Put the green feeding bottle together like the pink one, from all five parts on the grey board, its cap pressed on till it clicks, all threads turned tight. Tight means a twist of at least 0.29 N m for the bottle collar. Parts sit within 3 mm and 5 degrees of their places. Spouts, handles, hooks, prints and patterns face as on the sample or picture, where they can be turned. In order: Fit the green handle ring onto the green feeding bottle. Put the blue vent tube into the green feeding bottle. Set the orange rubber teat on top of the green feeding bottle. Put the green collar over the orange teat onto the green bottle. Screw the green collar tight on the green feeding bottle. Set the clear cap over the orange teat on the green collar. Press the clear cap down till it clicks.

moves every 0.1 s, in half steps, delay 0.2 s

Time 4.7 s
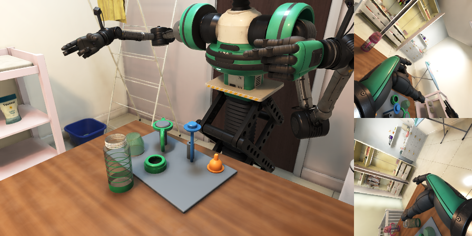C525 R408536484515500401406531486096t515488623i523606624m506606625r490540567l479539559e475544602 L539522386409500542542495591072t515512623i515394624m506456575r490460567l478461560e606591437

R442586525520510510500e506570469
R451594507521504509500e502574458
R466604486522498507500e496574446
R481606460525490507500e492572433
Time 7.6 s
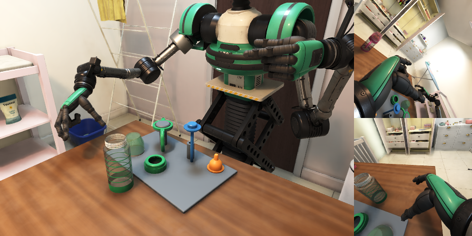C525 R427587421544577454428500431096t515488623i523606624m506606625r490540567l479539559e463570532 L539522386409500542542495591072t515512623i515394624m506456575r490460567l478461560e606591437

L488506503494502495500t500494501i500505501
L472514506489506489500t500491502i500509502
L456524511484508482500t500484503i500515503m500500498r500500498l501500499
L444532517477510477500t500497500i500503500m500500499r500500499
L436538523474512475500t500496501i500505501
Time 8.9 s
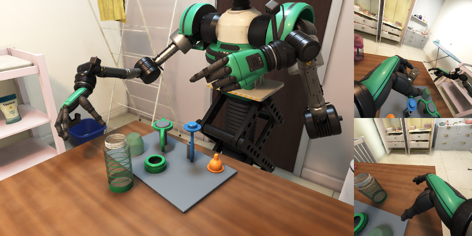C525 R427587421544577454428500431096t515488623i523606624m506606625r490540567l479539559e463570532 L512542399430554547560509579047t515496626i515412627m506457574r490460566l478461559e609583424

L449544552473512473500e472482471
L452544554473514473500t500501500e467482471
R500498500 L455544554474514472500
L457546555474514472500
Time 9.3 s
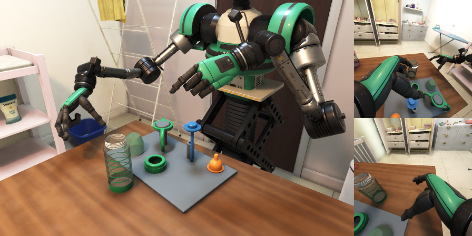C525 R427587421544577454428500431096t515488623i523606624m506606625r490540567l479539559e463570532 L502552408446574540569511572056t515501624i515405625m506456574r490460566l478461559e604579418

L460544557474512475500
L462546562474512475500
L463546563473512473500
L466548562474514472500
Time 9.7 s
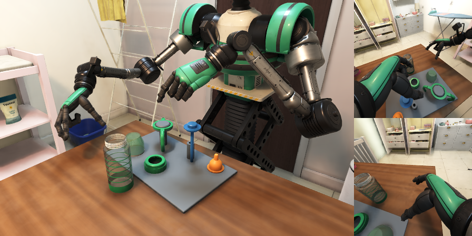C525 R427587421544577454428500431096t515488623i523606624m506606625r490540567l479539559e463570532 L494562419465589529577509564057t515502624i515404625m506456574r490460566l478461559e595576414

L468548564475514473500
L475548561477512477500
L480546555479510481500
L487546546489506489500
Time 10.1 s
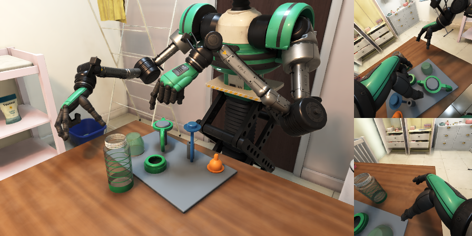C525 R427587421544577454428500431096t515488623i523606624m506606625r490540567l479539559e463570532 L488572430485598515583504555057t515502624i515404625m506456574r490460566l478461559e582574414

L490542535
L495528522
hold
L500500500500500500500
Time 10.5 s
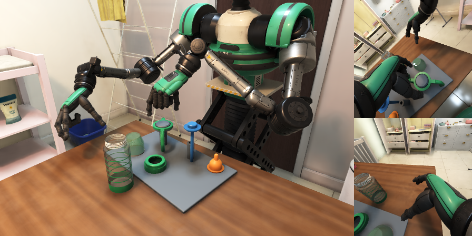C525 R427587421544577454428500431096t515488623i523606624m506606625r490540567l479539559e463570532 L486581439493599508585502552057t515502624i515404625m506456574r490460566l478461559e578576417

hold
hold
hold
hold
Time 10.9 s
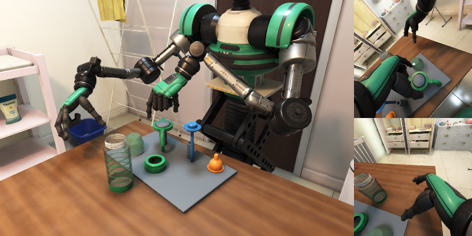C525 R427587421544577454428500431096t515488623i523606624m506606625r490540567l479539559e463570532 L486582439493599508585502552057t515502624i515404625m506456574r490460566l478461559e578576417

L503498500
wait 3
L500514497t500497501i500504501
L498528496498498499500t500492501i500509501m500500499r500500499l501500499
L498538496t500498500i500503500m500501500r500499500l501500500
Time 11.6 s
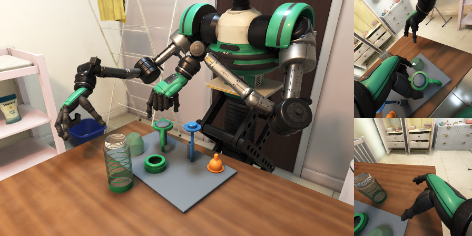C525 R427587421544577454428500431096t515488623i523606624m506606625r490540567l479539559e463570532 L486582439493599508585502552057t515502624i515405625m506456574r490460566l478461559e579576417

L497536498498498499500t500494500i500506500m500500499r500500499l500500499
L498534499t500503499i500496499m500500501r500500501l500500501
L499530502i500496500
L500520503
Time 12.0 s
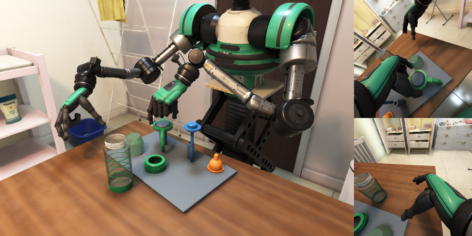C525 R427587421544577454428500431096t515488623i523606624m506606625r490540567l479539559e463570532 L485589438494600507585502553047t515496625i515412626m506456574r490460565l479461559e581578418

hold
hold
L500498500t500496500i500502500
Lt500490500i500508500
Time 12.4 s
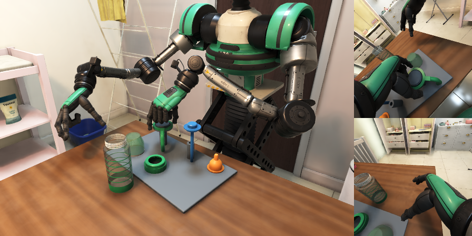C525 R427587421544577454428500431096t515488623i523606624m506606625r490540567l479539559e463570532 L485593438494600507585502553053t515499624i515407626m506456575r490460566l479461560e582579418

L500500500t500487500i500511500
Lt500487500i500511500
Lt500498500i500501500
Lt500493500i500507500m500500498r500500498l500500498
Lt501487500i501513500m500500497r500500497
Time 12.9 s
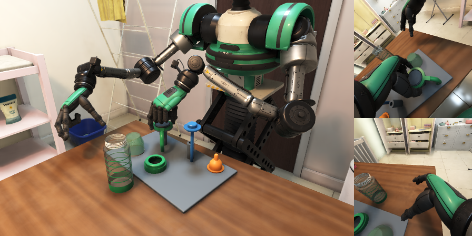C525 R427587421544577454428500431096t515488623i523606624m506606625r490540567l479539559e463570532 L485593438494600507585502553043t515492624i515412625m506456575r490460566l479461560e582579418

Lt501485500i501515500m500500497r500500497l501500497
Lt501484499i501515499m500500497r500500497
Lm500500497r500500497l501499497
Lm500500497r500500497
Lm500500497r500500497l500500498
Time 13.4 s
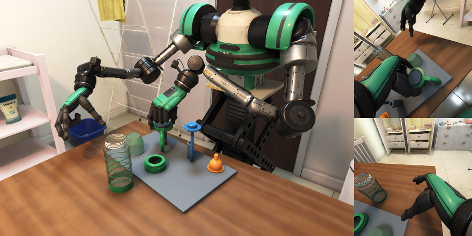C525 R427587421544577454428500431096t515488623i523606624m506606625r490540567l479539559e463570532 L485593438494600507585502553041t515491625i515414625m506456571r490460563l479461557e582579418

Lm500500497r500500497l500500498
hold
L500490500t500485499m500500497r500499498l500499498
L498472499500502500500
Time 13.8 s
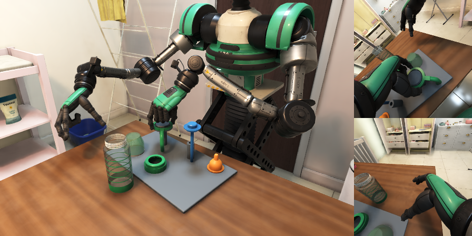C525 R427587421544577454428500431096t515488623i523606624m506606625r490540567l479539559e463570532 L485593438494600507585502553041t515491625i515414625m506456567r490460559l479460554e582579418

L486448499500506500500
L466432498500514500500m500499498r500499499l500499499
L444424494500520500500
L426424487500522500500
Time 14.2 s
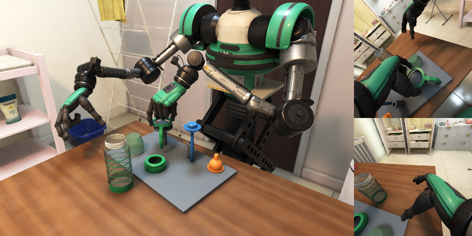C525 R427587421544577454428500431096t515488623i523606624m506606625r490540567l479539559e463570532 L482584438494600507587501549041t515491625i515414625m506456564r490459557l478459552e577576417

L419428480500522500500r499499499
L417430473499522502500
L419432464499524502500e438434492
L423432455499524502500e449418480
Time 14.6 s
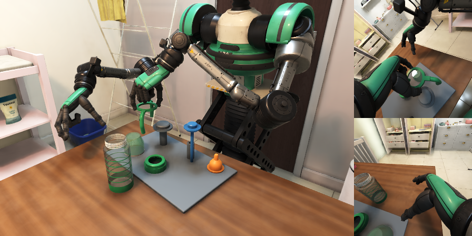C525 R427587421544577454428500431096t515488623i523606624m506606625r490540567l479539559e463570532 L467569434496600508594501535042t515491625i515414625m506455563r490458556l478458551e561566417

L431434438500524503500e459416481
L443438424500522503500
L457448413500522503500
L475458402499522502500
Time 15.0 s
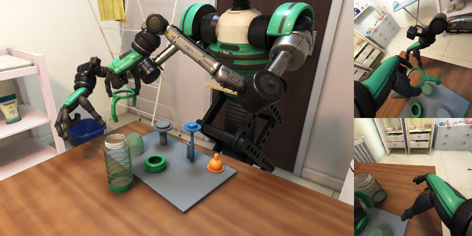C525 R427587421544577454428500431096t515488623i523606624m506606625r490540567l479539559e464570532 L455558425497600509598501521042t515491625i515414625m506455563r490458556l478458551e551550414

L496474392499522502500
L513492390499522502500
L528518397500522500500
L535542408500524500500
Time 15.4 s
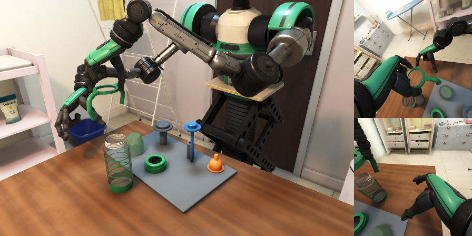C525 R427587421544577454428500431096t515488623i523606624m506606625r490540567l479539559e464570532 L451550403499600510600501504042t515491625i515414625m506455563r490458556l478458551e549541412

L534564428499522502500
L528582448499518502500
L519584469499512502500
L511570486
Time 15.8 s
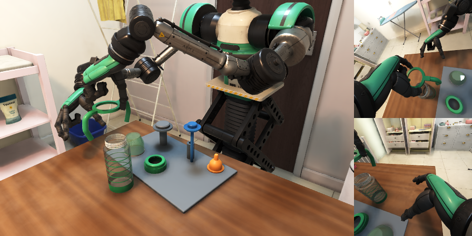C525 R427587421544577454428500431096t515488623i523606624m506606625r490540567l479539559e464570532 L458562388500599510599501488042t515491625i515414625m506455563r490458556l478458551e553543410

L505546497
L503522500498500499500
hold
hold
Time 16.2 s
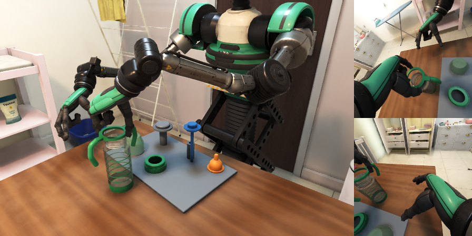C525 R427587421544577454428500431096t515488623i523606624m506606625r490540567l479539559e464570532 L460572386500600510599501486042t515491625i515414625m506455563r490458556l478458551e555548410

hold
hold
L502498501501500498500
L504498501502500497500
L504502501
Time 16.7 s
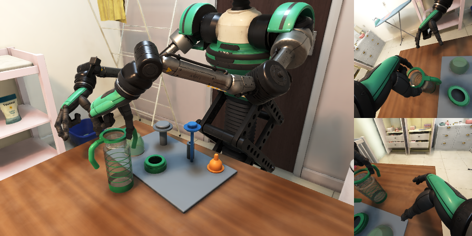C525 R427587421544577454428500431096t515488623i523606624m506606625r490540567l479539559e464570532 L460572386501600510599501486042t515491625i515414625m506455563r490458556l478458551e555548410

L502506501
L502510501
L502514501
L500518500
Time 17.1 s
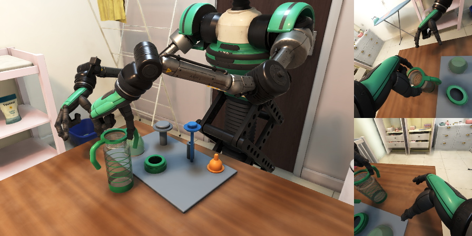C525 R427587421544577454428500431096t515488623i523606624m506606625r490540567l479539559e464570532 L460574386502599511599500486042t515491625i515414625m506455563r490458556l478458551e555548410

L500518500
L500518500
L502518501
L502514501
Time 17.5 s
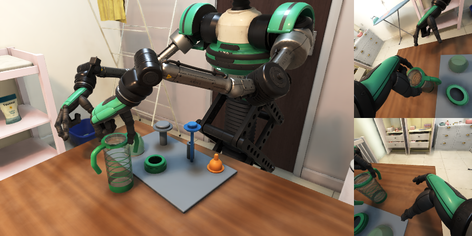C525 R427587421544577454428500431096t515488623i523606624m506606625r490540567l479539559e464570532 L460577386502599510599500486042t515491625i515414625m506455563r490458556l478458551e556550411

L500510500
Lt502485499r500499499
hold
hold
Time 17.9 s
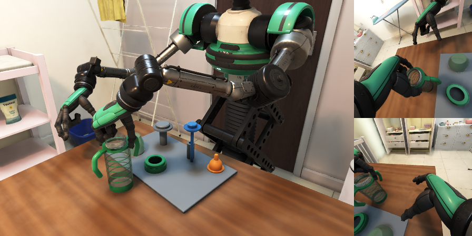C525 R427587421544577454428500431096t515488623i523606624m506606625r490540567l479539559e464570532 L460580386502599511599499486042t515491625i515414625m506455563r490458556l478458551e556551411

L502498501500498500500t501489499i501511500
Lt500496500i500504500
L500498500500498500500t499500500i500499500
L500494500500498500500t500501500i500499500
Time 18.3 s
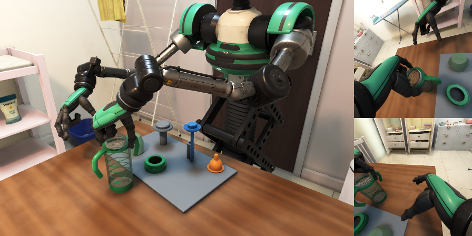C525 R427587421544577454428500431096t515488623i523606624m506606625r490540567l479539559e464570532 L460579386502599511599499486042t515492624i515413625m506455563r490457556l478458551e556551411

L500476500t500502500i500498500
L502456501502498501500t500502500i500498500
L506438502504492501500t500506500i500495500m500500502r500501501l500501501
L516434502510484503500t500498500i500504500m500501511r500503510l501503508
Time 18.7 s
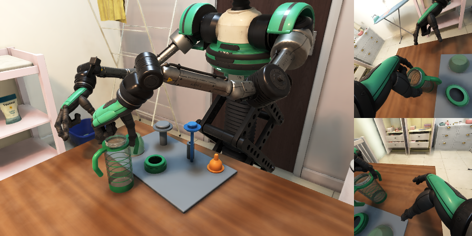C525 R427587421544577454428500431096t515488623i523606624m506606625r490540567l479539559e464570532 L460575386501599511599500488046t515494624i515411625m506455563r490457556l478458551e556550410

L538436507515476504500t500491500i500511500m500501511
L562448515519472505500t500489500i500512500
L580464522522468505500t500495500i500501500
L589478526525468504500t500497500i500505500
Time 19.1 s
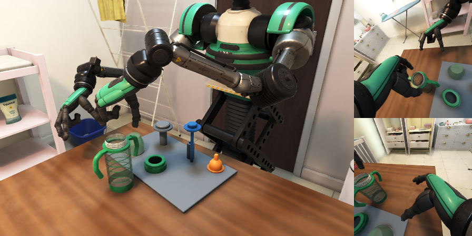C525 R427587421545577454428500431096t515488623i523606624m506606625r490540567l479539559e464570532 L466563388496598519600503503036t515488625i515419625m506456574r490460565l479461559e563552407

L593490527525468504500t500501500i500503500
L595498529525468504500t500498500i500505500
L592504529525466504500t500499500
L592508529525466504500t500493499i500507499m500500499r500500499l500499499
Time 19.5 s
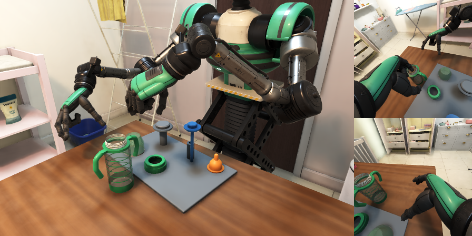C525 R427587421545577454428500431096t515488623i523606624m506606625r490540567l479539559e464570532 L484560394486594532596505526032t515487625i515422625m506456574r490460566l479461559e581563405

L591514531525468504500t500498500i500501500m500500501r500500501l500499500
L591518531525468504500t500497500i500503500m500501500r500499500
L582522532522470505500t500501500i500497500m500500501r500500501
L572524531519474502500
